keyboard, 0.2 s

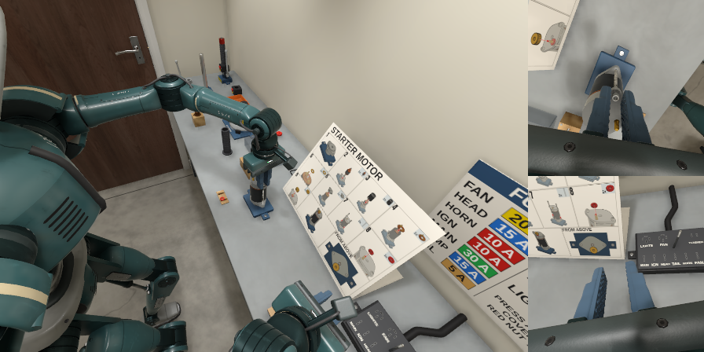R 141 476 135, 63 64 45, 58 1 -81, 24. L 15 526 485, 0 100 0, -80 1 -59, 14. Base. Camera 673, 2 71 70, 100 -3 0

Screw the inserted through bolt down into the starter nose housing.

L> q23
